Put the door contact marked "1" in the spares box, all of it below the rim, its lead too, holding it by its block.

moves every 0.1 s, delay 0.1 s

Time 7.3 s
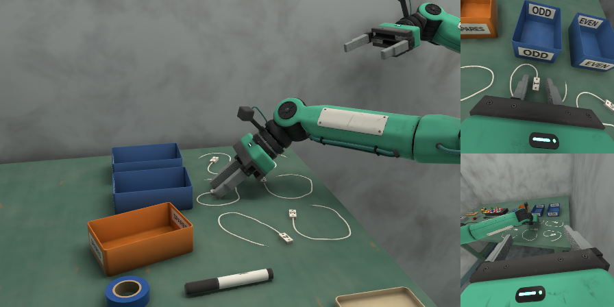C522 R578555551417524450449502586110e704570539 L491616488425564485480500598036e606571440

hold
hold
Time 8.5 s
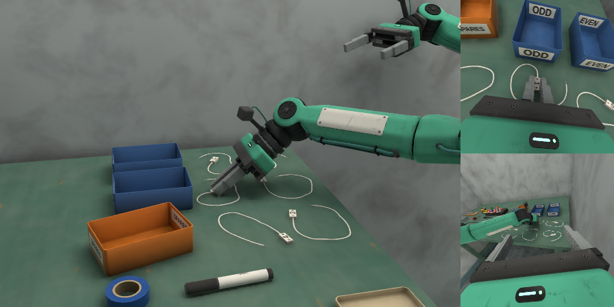C522 R578555551417524450449502586110e704570539 L491616488425565485480500598012e606571440

L500488499
L500481498
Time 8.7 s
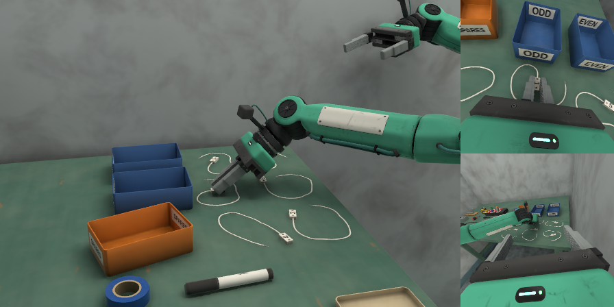C522 R578555552417524450449502586110e704570539 L491615488425565485480500598012e606571440

L500474498
L500469498
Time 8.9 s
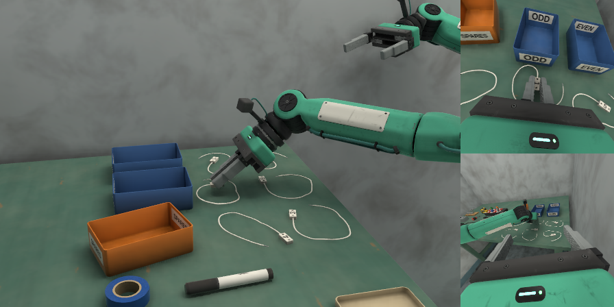C522 R578555552417524450449502586110e704570539 L491610488425565485480500598012e607571440

L500463498500499500500e496500501
L499458497e493500501
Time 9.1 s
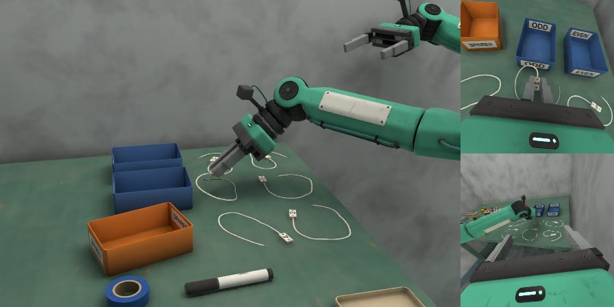C522 R578555551417524450449502586110e704570539 L491603487425565485480500598012e607571440

L498455497e492500504
L499457497e492499507
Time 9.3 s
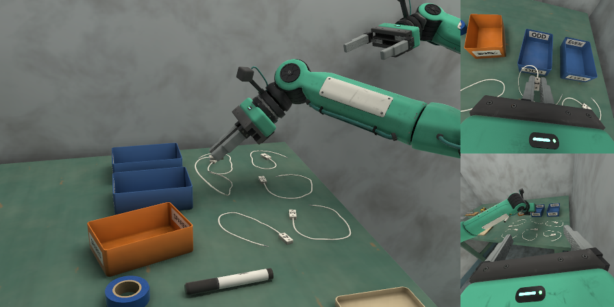C522 R578555552417524450449502586110e704570539 L491594487426565484480500598012e606571440

L499460497500499500500e491499508
L499464498e489499509
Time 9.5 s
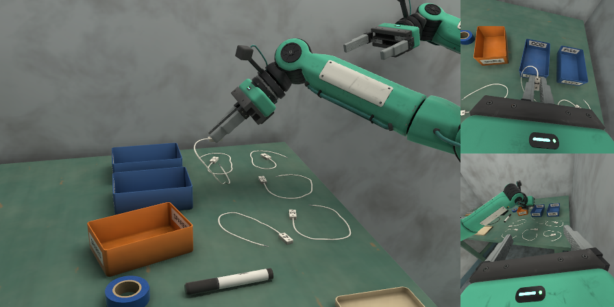C522 R578555551417524450449502586110e704570539 L490584486426565484480500598012e604571441

L499468497500499501500e489499508
L499470496e489499508
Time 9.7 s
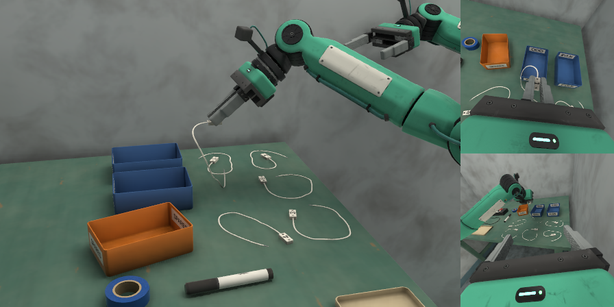C522 R578555552417524450449502586110e704570539 L490576486426565484479500598012e602571443

L499473495500499500500e488498508
L497473494e486498507
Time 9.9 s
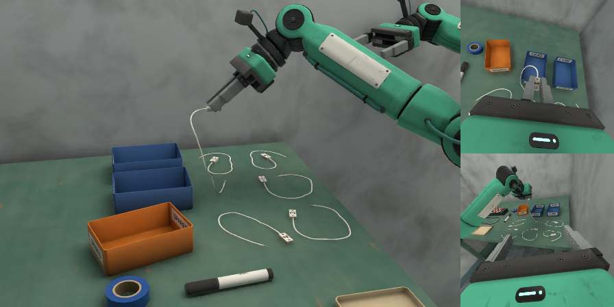C522 R578555552417524450449502586110e704570539 L490569485426565484478500598012e600571444

L495472490500499500500e484497505
L492471485e481497503
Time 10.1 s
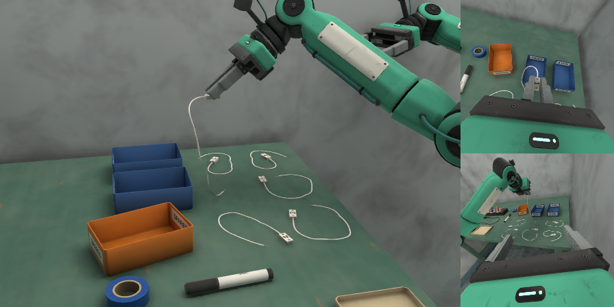C522 R578555551417524450449502586110e704570539 L490564484426565483478500598012e598570446

L489473478500499501500e479497500
L486475473500498501500e478497497
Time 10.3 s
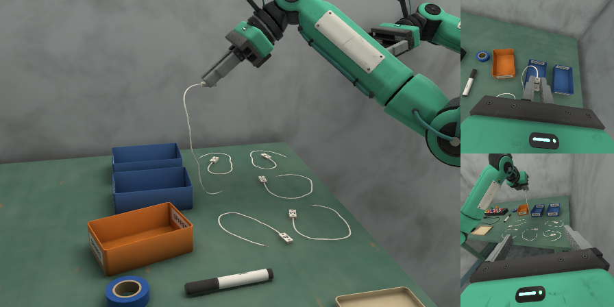C522 R578555552417524450449502586110e704570539 L488557482426565483477500597012e594570446

L483479468e476496493
L481483464500499500500e477496488
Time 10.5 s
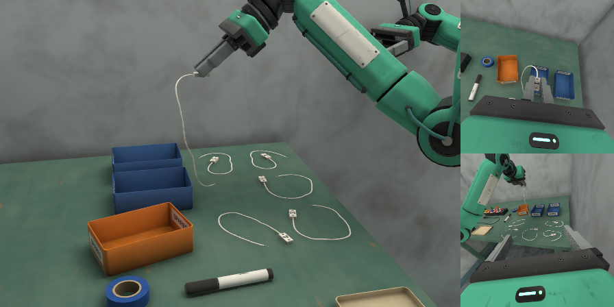C522 R578555551417524450449502586110e704570539 L484550475426564482476499597012e590569445

L479488459500498500500e478496484
L478493457e485496493
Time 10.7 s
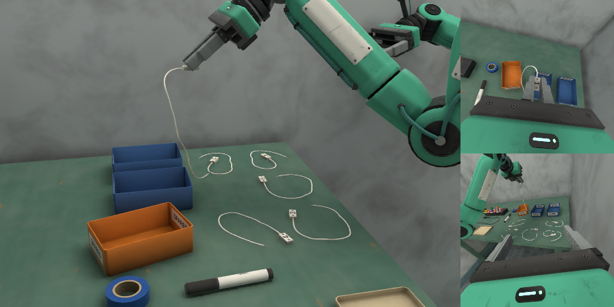C522 R578555552417524450449502586110e704570539 L481547469426564481475499597012e585568442

L477498458499499501500e490497500
L480501462e491498497
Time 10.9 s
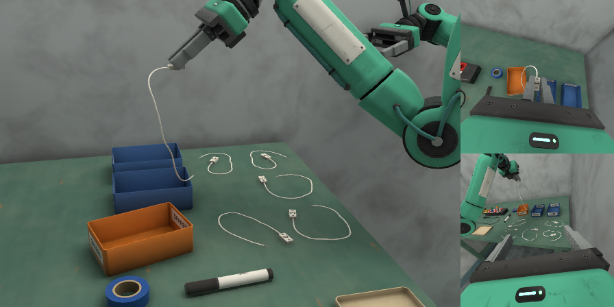C522 R578555551417524450449502586110e704570539 L474544458426565480474499597012e582568440

L483502466500499501500e493498503
L485503471e493497505
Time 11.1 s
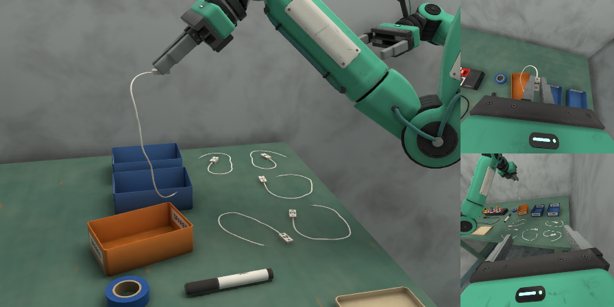C522 R578555551417524450449502586110e704570539 L469544449426564480473500596012e580567439

L489503477
L493503483
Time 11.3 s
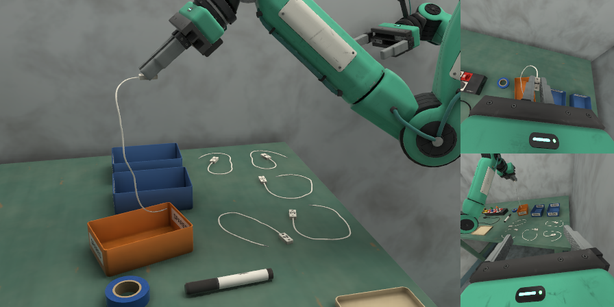C522 R578555551417524450449502586110e704570539 L465545443426564480473499596012e579567441

L495502488500499500500e495498501
L498501494e496499508
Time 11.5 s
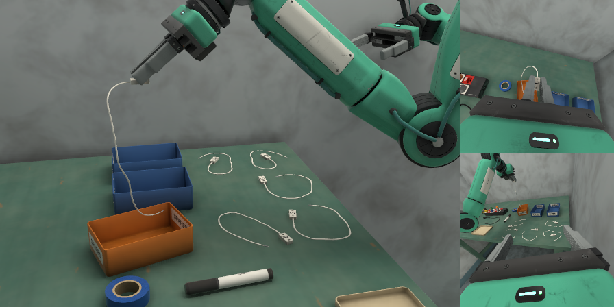C522 R578555551417524450449502586110e704570539 L463546439426564480473499596012e578567439

L500500498e497499507
Le498499503
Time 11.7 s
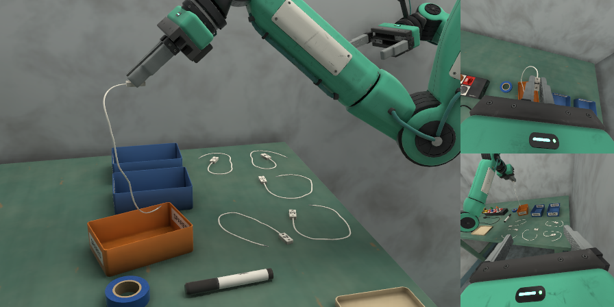C522 R578555551417524450449502586110e704570539 L462546437426564479472499596012e578566440

hold
hold
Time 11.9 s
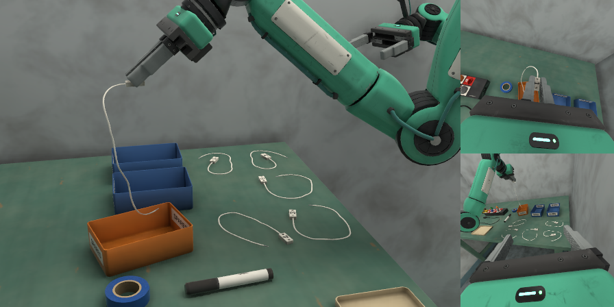C522 R578555551417524450449502586110e704570539 L462546437426564479472500596012e577566441

hold
hold
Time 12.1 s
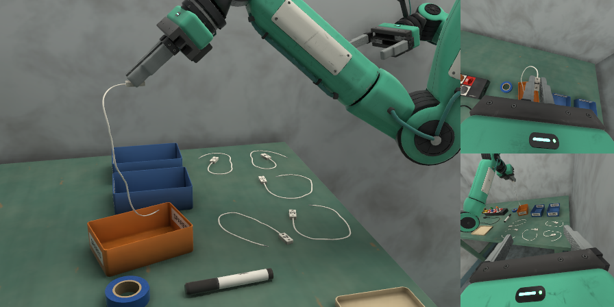C522 R578555551417524450449502586110e704570539 L462546437426564479472500596012e578566441

hold
hold
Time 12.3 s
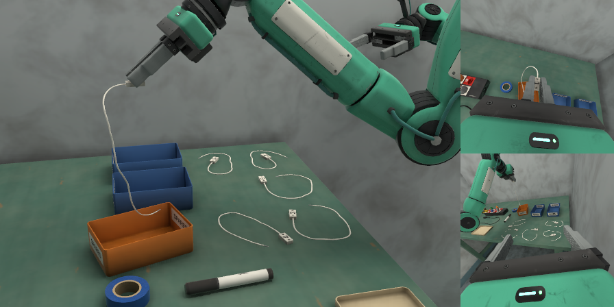C522 R578555551417524450449502586110e704570539 L462546437426564479472500596012e578566441

hold
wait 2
L502503501
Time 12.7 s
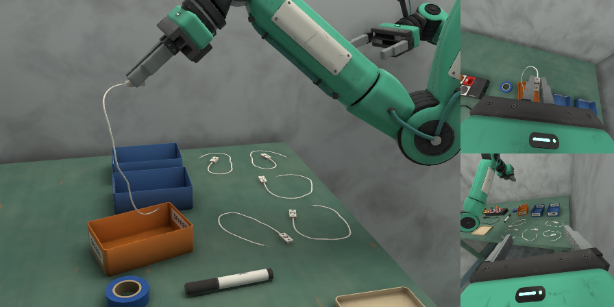C522 R578555551417524450449502586110e704570539 L462546437426564479472500596012e578566441

L502507501
L502513501
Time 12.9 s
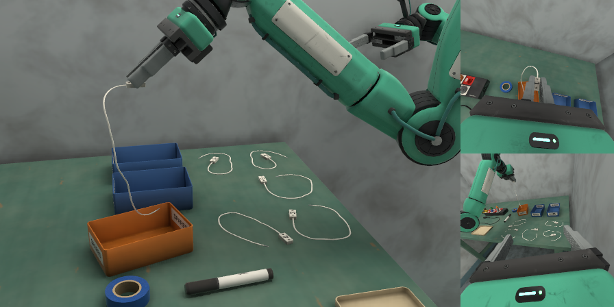C522 R578555551417524450449502586110e704570539 L462547437426564479472500596012e578566441

L502519501
L503525502
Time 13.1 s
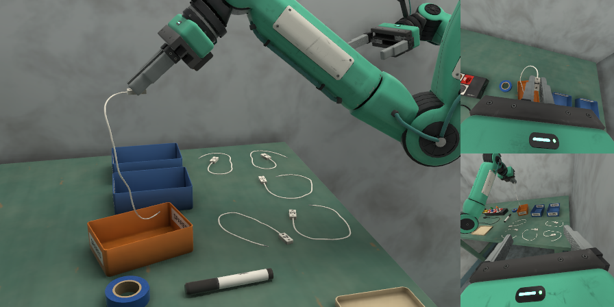C522 R578555551417524450449502586110e704570539 L463550438426564479472499596012e580567441

L503531505499501500500
L504532511500502499500
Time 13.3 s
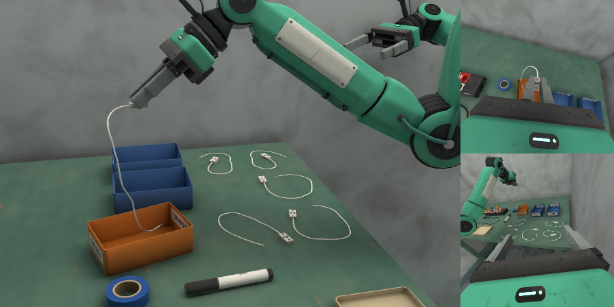C522 R578555551417524450449502586110e704570539 L463554438426564479472500596012e583568441

L505531515501502497500
L505532517501502496500e507502504
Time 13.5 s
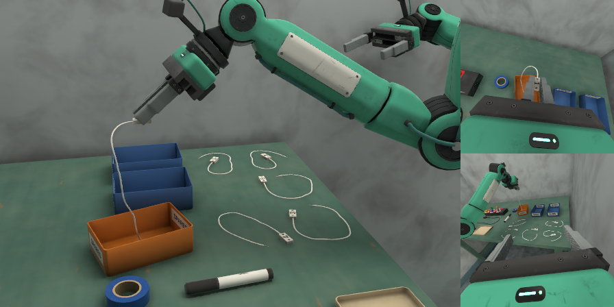C522 R578555551417524450449502586110e704570539 L464563441427565480474500597012e586569442

L504532516501502495500e504501503
L502532512501502494500
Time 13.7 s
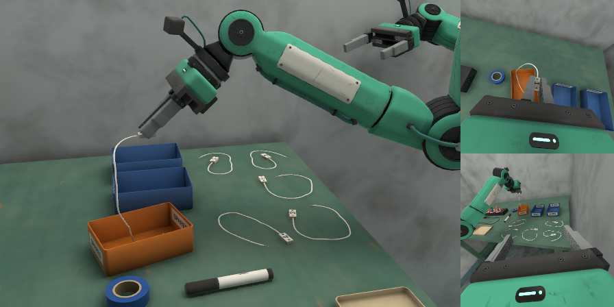C522 R578555551417524450449502586110e704570539 L464569444428567481475500597012e588569443

L500532509501502494500
L499531504501502494500
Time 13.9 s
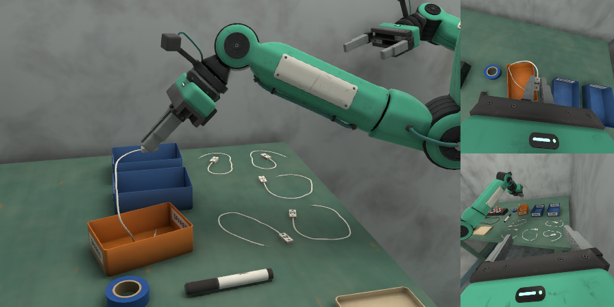C522 R578555551417524450449502586110e704570539 L464577447432571483477501597012e589569443

L499529500502502495500
L498526497502502495500e495499502
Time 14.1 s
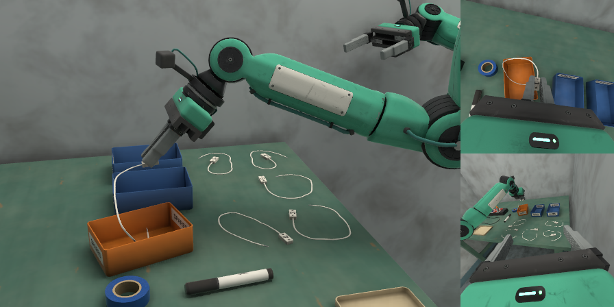C522 R578555551417524450449502586110e704570539 L464584448435574484478501598012e589569444

L498525494501501495500e495498512
L499524491501501496500e497497519
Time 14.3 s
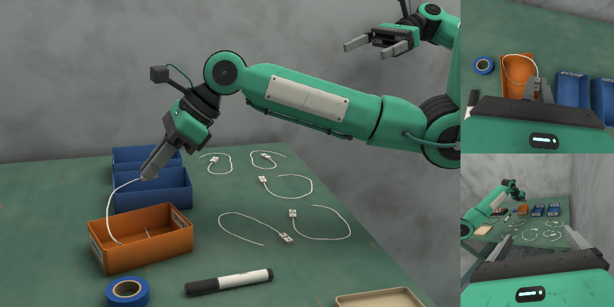C522 R578555551417524450449502586110e704570539 L463589447437576486479501598012e588569444

L501523489500501496500e498497521
L502520488500501496500e497497520
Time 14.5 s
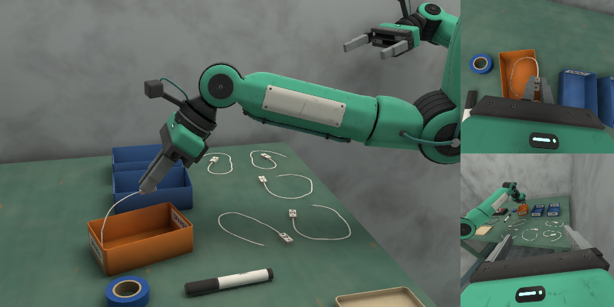C522 R578555551417524450449502586110e704570539 L463596445440579487480501598012e588568448

L502519487500501497500e496496519
L502518486500500498500e496496518
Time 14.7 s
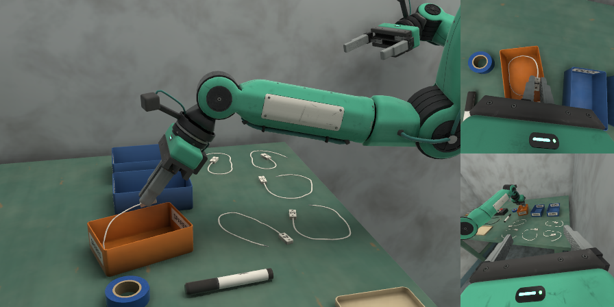C522 R578555551417524450449502586110e704570539 L463600442442581488481501598012e587568452

L503518487500500498500e497496515
L503517491500501498500e496497511
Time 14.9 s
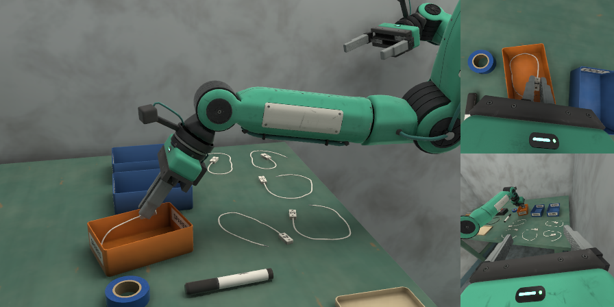C522 R578555551417524450449502586110e704570539 L463604439444582488481501598012e587567456

L502517494e497498506
L502516497500500499500e498499503
